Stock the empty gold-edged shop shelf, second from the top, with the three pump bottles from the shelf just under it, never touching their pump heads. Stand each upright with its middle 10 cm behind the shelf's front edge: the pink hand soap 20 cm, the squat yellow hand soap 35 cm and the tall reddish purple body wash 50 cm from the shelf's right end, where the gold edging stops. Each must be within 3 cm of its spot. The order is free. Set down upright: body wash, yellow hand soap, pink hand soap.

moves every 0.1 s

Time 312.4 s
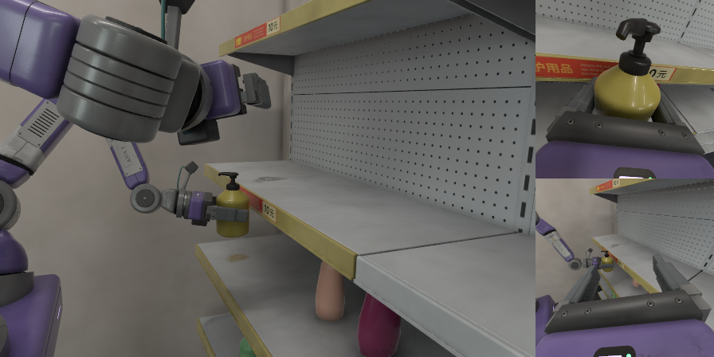C510 R487499380521507598596480481094e404477340 L488561490598514514514500401083e392490491

L502471494e499473453
L503470495e494478458
L503470495e490482465
R500500500 L507466493e488485466
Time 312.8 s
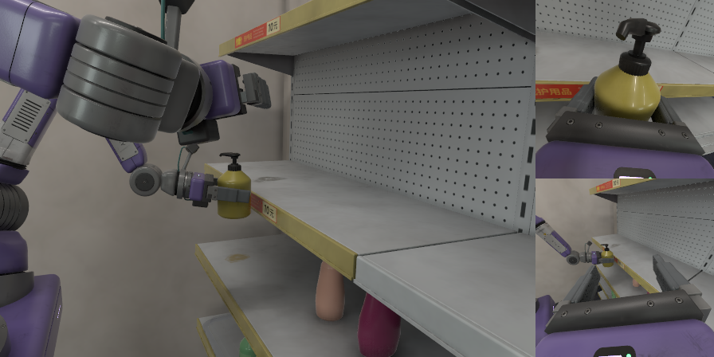C510 R487499380521507598596480481094e404476340 L489549488598515514514500401083e389480473

L513460492500500499500e487486467
L523459493e493491472
L535464497e506498481
L545474500e520505487
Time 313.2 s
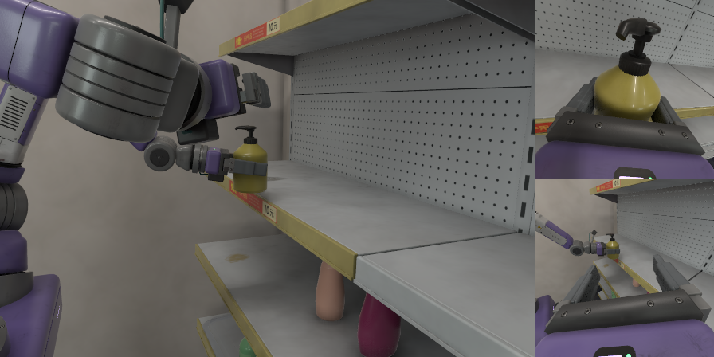C510 R487499380521507598596479481094e404476340 L501533486598514514514500401083e387477462

L551485503
L553494505
L554501506
L549508506
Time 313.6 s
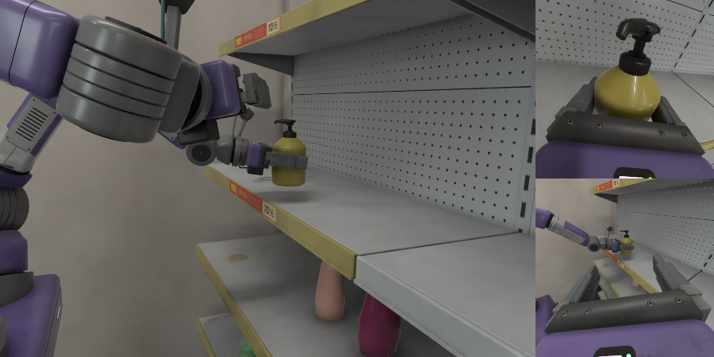C510 R487499380521507598596479481094e404476340 L523531488598514514514500401083e403484459

L540515505
L527519504
L514519502
L504515501
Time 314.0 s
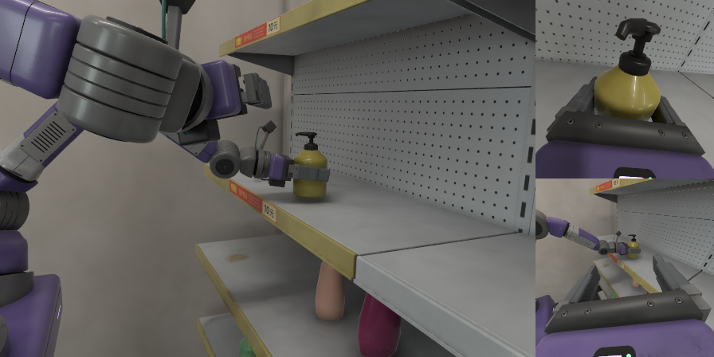C510 R487499380521507598596480481094e404476340 L534539490598514514514500401083e415493459

L500510500
L499506500
hold
hold
L500499500
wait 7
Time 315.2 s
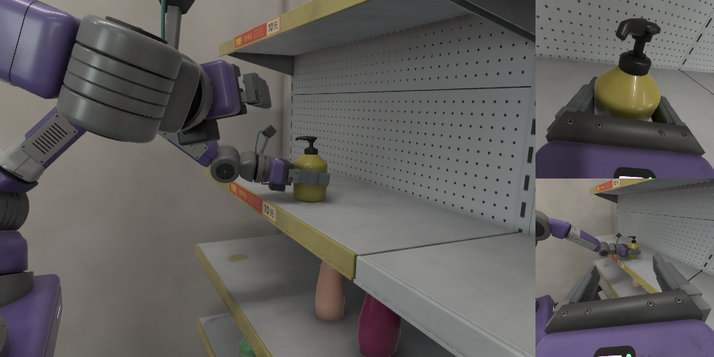C510 R487499380521507598596480481094e404476340 L534540490598514514514500401083e416494459

R504509502498501503500 L500500500500500500511
R508520505496502506500
R513533509493503509500
R517542512490504511500
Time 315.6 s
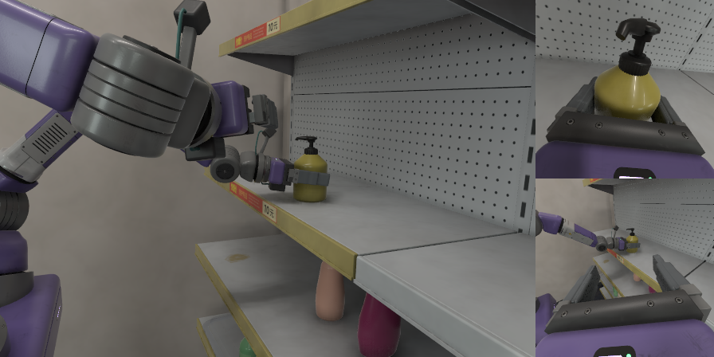C510 R490507382522514596597486480094e407477340 L534540490598514514514500401083e416494459

R519550513488504512500
R519554513488505513500
R518555513487505512500
R516555512486505512500 L498501500
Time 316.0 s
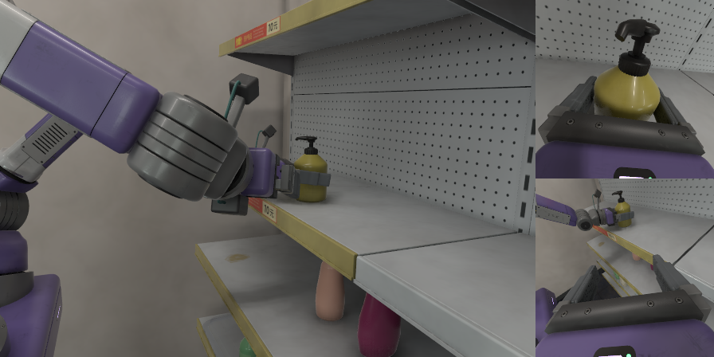C510 R498529388524535591597500475094e416479342 L534540490598514514514500401094e416494459

R515556511486505511500 L491500499
R513557510486505510500 L482499497
R511557510485505508500 L470498496
R510556511484505507500 L461495495
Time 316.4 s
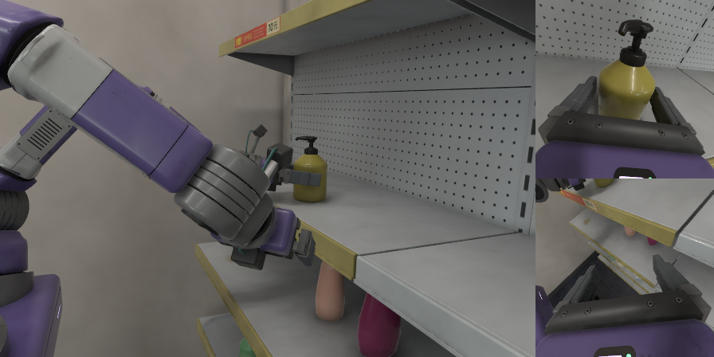C510 R504553392523557579594508467094e426482345 L526540489598514514514500401094e411490458

R509555512483505506500 L454494494
R508553513482505505500 L451494495500499501500e464476496
R506546516481505502500 L450494501500498501500e463478497
R505539521482505498500 L452494510500497501500e462482505
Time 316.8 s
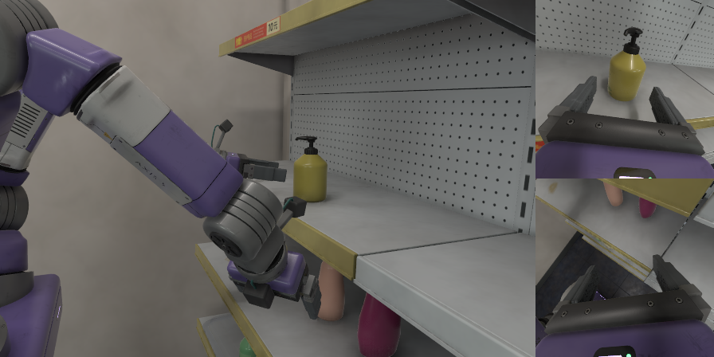C510 R508576398523576560591505459094e436485352 L506537487598514515516500401094e396480457

R505531531485504493500 L457495525500496501500e464487515
R504526540489504489500 L464496534499496502500e469492520
R502518537495503489500 L475497532500496502500e478495517
R500512528500502491500 L485498526500497501500
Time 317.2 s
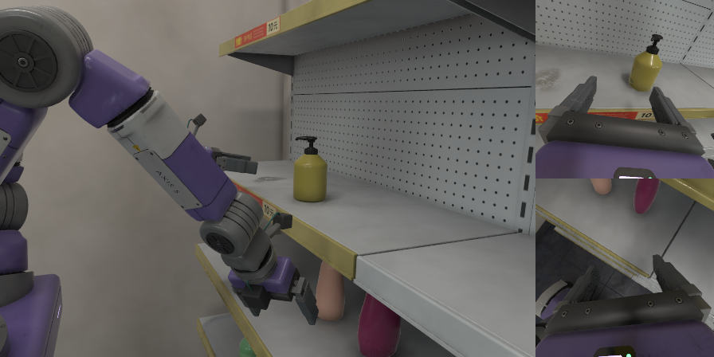C510 R509587413536581546588486455094e441487361 L490535499596516521521500402094e383475464

R499509521502502492500 L489499521500497501500
R499508521503502493500 L490499521
R498508525504502493500e522528473 L488498525500497501500
R497508531507503491500e527537474 L487498531500496501500
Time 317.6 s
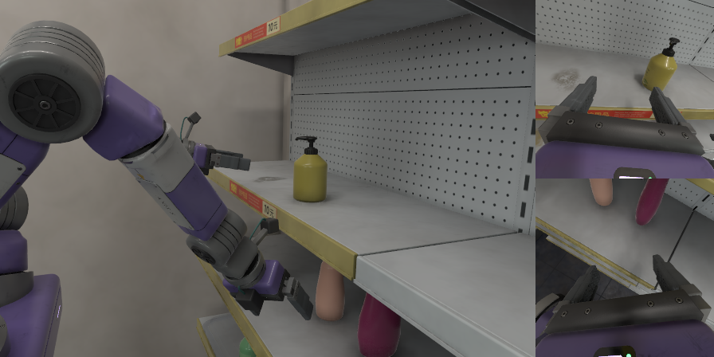C510 R508591423546575548585479452094e449495352 L486535508595517525525500403094e379475469

R496507535511503490500e530544479 L485498535499496501500
R495506537514504490500e531550484 L483498541499495501500
R493507538515504490500 L481497546500495501500
R492507536517505491500 L480498548500495501500
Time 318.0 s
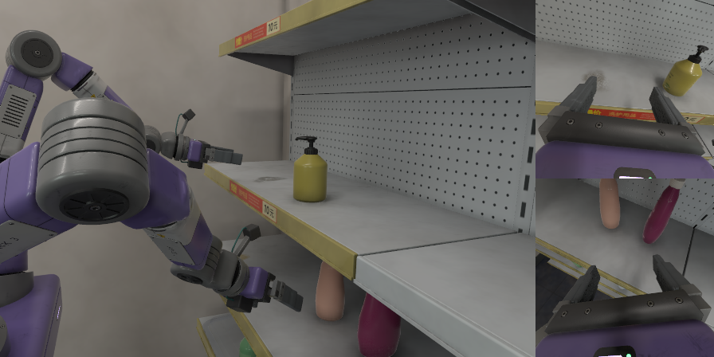C510 R506595438559558557579477443094e461516346 L478534525593519531531500405094e375476474

R492506532518505492500 L479498548499495501500
R493505527518506493500 L481498543500496501500
R494505524518506493500 L484498536500497501500
R497505522518506494500 L490498526
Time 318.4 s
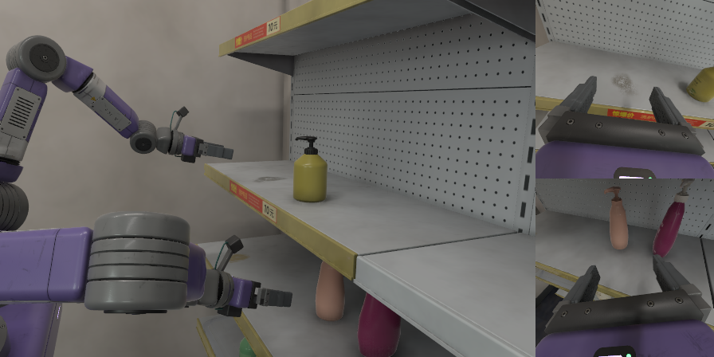C510 R503597450569535564571486431094e470541347 L470533544591521536537500407094e374478479

R500506520518506496500 L493499517
R506507522515505497500 L496500509
R513510527512504498500
R524512533507502499500
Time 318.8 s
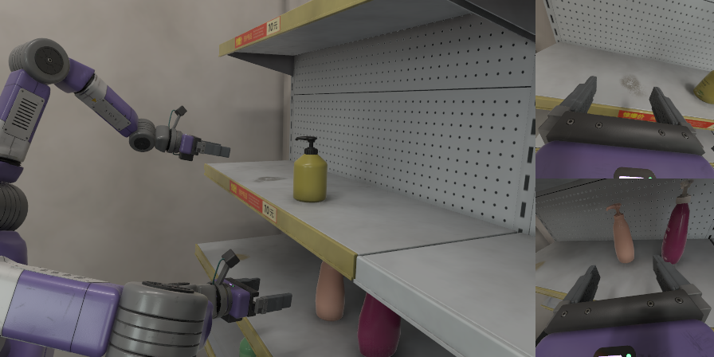C510 R506600460575518564565499424094e471562354 L468533549591521536537500407094e375478480

R533514535
R535512533
R531510528
R524507521
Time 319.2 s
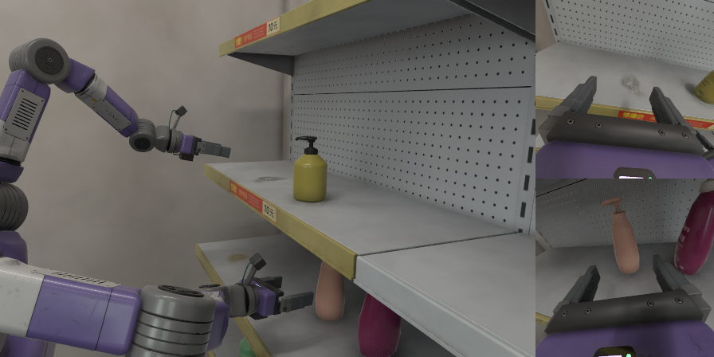C510 R519605474575516564564501424094e472568367 L468533549591521536537500407094e375478480

R516504514
R508502507
R503501502
hold
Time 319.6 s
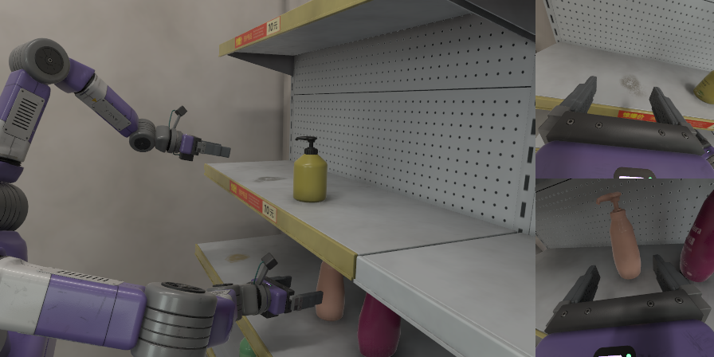C510 R524607478575516564565500424094e471569371 L468533549591521536537500407094e375478480

hold
R507500505500500499500
R514502512
R522503519
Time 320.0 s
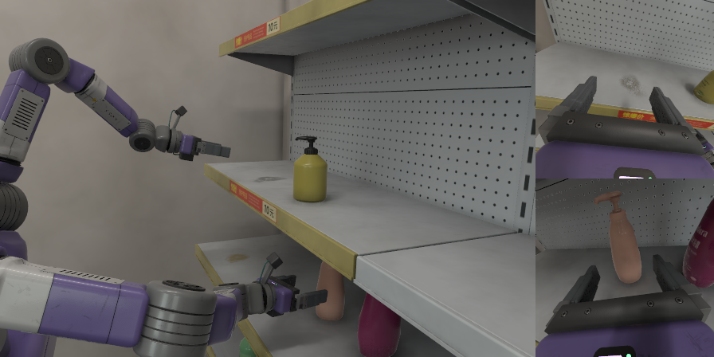C510 R528607481575515564565500424094e471569374 L468533548591521536537500407094e375478480

R529503523501500499500
R532502526
R533502527
R529500524
